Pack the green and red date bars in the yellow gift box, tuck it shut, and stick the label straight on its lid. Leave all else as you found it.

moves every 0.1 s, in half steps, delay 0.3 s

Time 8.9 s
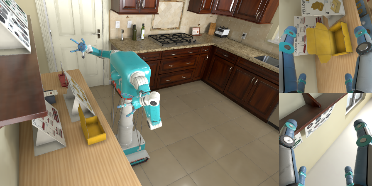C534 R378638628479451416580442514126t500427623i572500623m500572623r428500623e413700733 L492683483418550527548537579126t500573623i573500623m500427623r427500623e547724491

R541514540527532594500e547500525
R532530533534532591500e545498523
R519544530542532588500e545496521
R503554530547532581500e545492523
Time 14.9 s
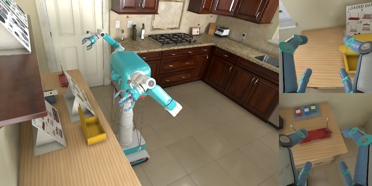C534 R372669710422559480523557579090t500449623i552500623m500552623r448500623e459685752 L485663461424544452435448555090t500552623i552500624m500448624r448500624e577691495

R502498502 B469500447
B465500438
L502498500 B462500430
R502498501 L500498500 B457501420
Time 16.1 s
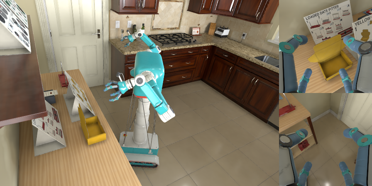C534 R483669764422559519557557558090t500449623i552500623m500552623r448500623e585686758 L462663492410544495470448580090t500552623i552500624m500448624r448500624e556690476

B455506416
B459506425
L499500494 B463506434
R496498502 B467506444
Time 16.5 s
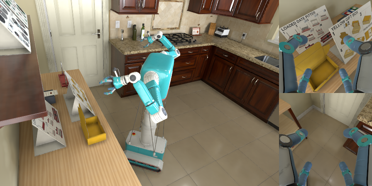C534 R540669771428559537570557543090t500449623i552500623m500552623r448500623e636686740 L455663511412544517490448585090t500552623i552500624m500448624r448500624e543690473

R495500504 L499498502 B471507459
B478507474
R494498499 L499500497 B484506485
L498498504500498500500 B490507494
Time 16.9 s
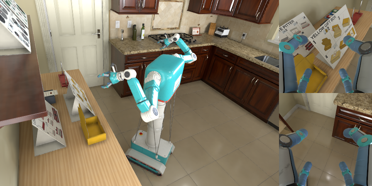C534 R585669766437559551577557528090t500449623i552500623m500552623r448500623e672686720 L451663528417544534507448585090t500552623i552500624m500448624r448500624e531691474

hold
hold
hold
hold
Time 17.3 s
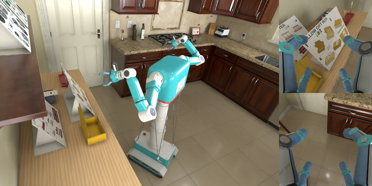C534 R599668762440559554578557524090t500449623i552500623m500552623r448500623e680686714 L453663531418544538511447584090t500552623i552500624m500448624r448500624e530691474

hold
hold
hold
hold
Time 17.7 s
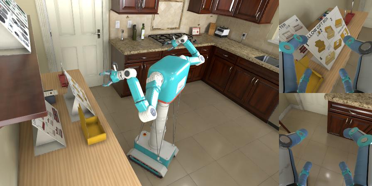C534 R598668762440559554578557525090t500449623i552500623m500552623r448500623e680686714 L453663531418544537510447584090t500552623i552500624m500448624r448500624e531691474

hold
B500500500 E501500
E513499
E536499
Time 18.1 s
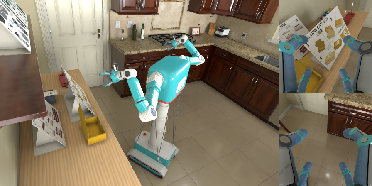C534 R598668762440559554578557525090t500449623i552500623m500552623r448500623e680686714 L453663531418544537510447584090t500552623i552500624m500448624r448500624e531691474

E566498
E596498
E623497
E643496
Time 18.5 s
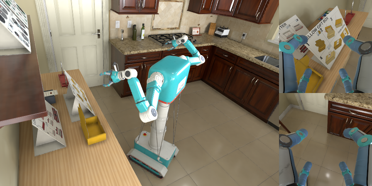C534 R599668762440559554578557525090t500449623i552500623m500552623r448500623e680686714 L454663530418544537510447584090t500552623i552500624m500448624r448500624e531691473

E655496
E659496
E655496
E644496
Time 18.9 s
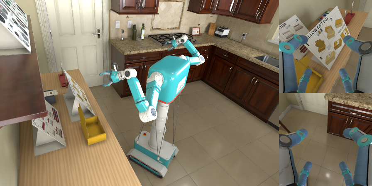C534 R598668762440559554578557525090t500449623i552500623m500552623r448500623e680686714 L454663530418544537510447584090t500552623i552500624m500448624r448500624e531691473

E623497
E596498
E565499
hold
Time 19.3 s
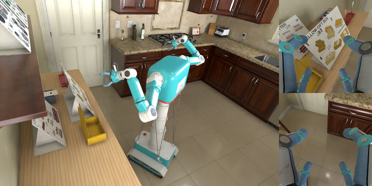C534 R598668762440559554578557525090t500449623i552500623m500552623r448500623e680686714 L454663530418544537510447584090t500552623i552500624m500448624r448500624e531691473

hold
hold
hold
hold
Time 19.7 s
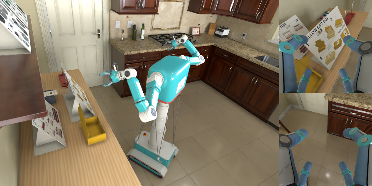C534 R598668762440559554578557525090t500449623i552500623m500552623r448500623e680686714 L454663530418544537510447584090t500552623i552500624m500448624r448500624e531691473

hold
hold
B502500498
B507500494
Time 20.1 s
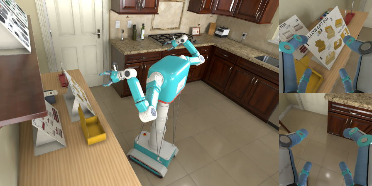C534 R598668762440559554578557525090t500449623i552500623m500552623r448500623e680686714 L454663530418544537510447584090t500552623i552500624m500448624r448500624e531691473

B515500488
B524499478
R495500504 L493500505 B531499468
B538499462
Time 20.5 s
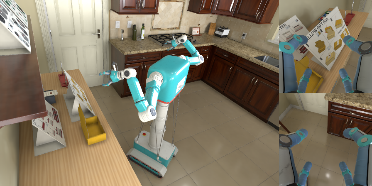C534 R596668764440559554578558525090t500449623i552500623m500552623r448500623e677686716 L451662532418543538511447584090t500552623i552500624m500448624r448500624e528691476

R503498499 B547498454
B553497449
B558497447
L499498502 B563497442
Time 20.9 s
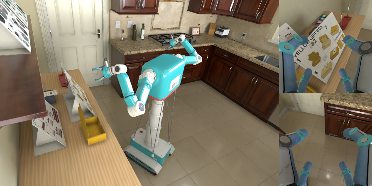C534 R595668772444559559580557518090t500449623i552500623m500552623r448500623e672686717 L431663553421544544517447583090t500552623i552500624m500448624r448500624e503691490

B566496440
L499498504 B568496438
B569495437
B570495438
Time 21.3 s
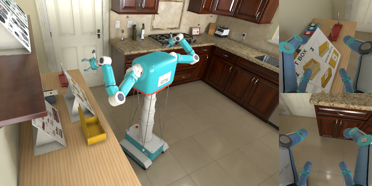C534 R594668785453559566582557507090t500449623i552500623m500552623r448500623e664686720 L403663590428544554528447580090t500552623i552500624m500448624r448500624e467691517

B569494441
B566494444
B562494449
B558493459
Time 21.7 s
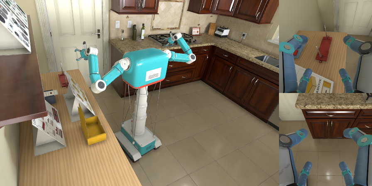C534 R598669798464559572582557494090t500449623i552500623m500552623r448500623e656686723 L377663638438544565541447575090t500552623i552500624m500448624r448500624e428691555

B554493467
B547493474
R500496498 L502498496 B540494482
R498496496 L501498492 B532493493
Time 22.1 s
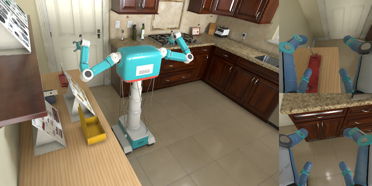C534 R605669807476559577580557481090t500449623i552500623m500552623r448500623e650686723 L361663683449544574552447567090t500552623i552500624m500448624r448500624e398691594

B525493502
R502498500 L502496498 B516493508
B507492511
B506493512
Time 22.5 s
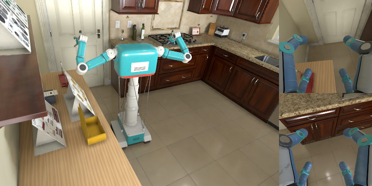C534 R608669812483559579578557474090t500449623i552500623m500552623r448500623e646686724 L355663709456544578558447562090t500552623i552500624m500448624r448500624e384691617

B512493511
B520493517
B529494527
R497500508 L499500504 B537496538
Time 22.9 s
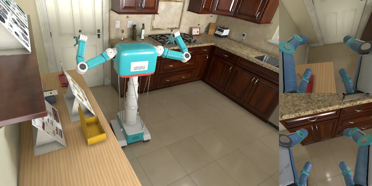C534 R606668815482558579578558475090t500449623i552500623m500552623r448500623e644686730 L354662710455543578557447563090t500552623i552500624m500448624r448500624e383691620

B545497548
R498498502 B553498552
B558499554
L496498504 B562500557
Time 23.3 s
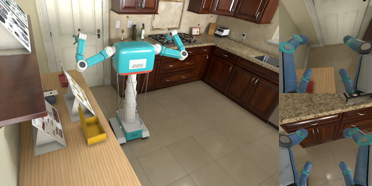C534 R595668834479559578579558478090t500449623i552500623m500552623r448500623e637686750 L347663719452544576555447565090t500552623i552500624m500448624r448500624e380691630

R500498498 L500496498 B566501558
B569502556
B569502554
B567502553
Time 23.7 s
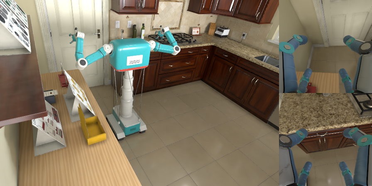C534 R568668868471559575581558486090t500449623i552500623m500552623r448500623e619685788 L334662727444544570548447570090t500552623i552500624m500448624r448500624e377691641

B566504551
R500498500 B562505546
B557505540
B551505534
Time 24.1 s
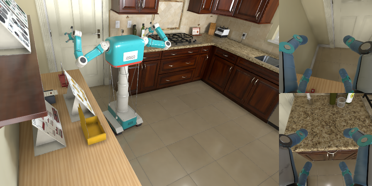C534 R535669902462559571582557496090t500449623i552500623m500552623r448500623e595685829 L320662734436544563539447576090t500552623i552500624m500448624r448500624e373691654

B545506525
L498500500 B537506516
R503496497 L498500500 B528506507
L504496499 B518506499
